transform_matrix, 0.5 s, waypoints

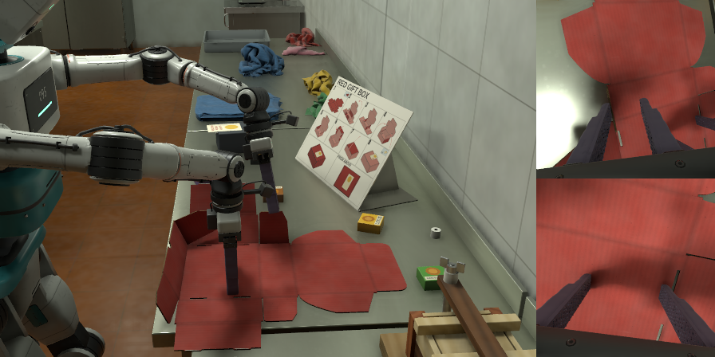R 521 -97 15, 2 0 -100, 4 -100 0, 104. L 624 57 102, 16 -35 -92, -7 -94 34, 44. Base. Camera 541 -1266 750, 5 92 -40, 100 -6 -1
right matrix: 0.999 0.042 0.016 0.521 0.042 -0.999 0.000 -0.097 0.016 0.001 -1.000 0.015; gripper: 0.104
left matrix: 0.984 -0.075 0.161 0.624 -0.014 -0.938 -0.348 0.057 0.177 0.340 -0.924 0.102; gripper: 0.044
base: 0.000 0.000 0.000

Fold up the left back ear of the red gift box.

right matrix: 0.999 0.050 0.001 0.515 0.050 -0.999 0.000 -0.091 0.001 0.000 -1.000 -0.012
left matrix: 0.984 -0.090 0.151 0.625 -0.011 -0.890 -0.456 -0.016 0.176 0.447 -0.877 0.055
base: 0.000 0.000 -0.001
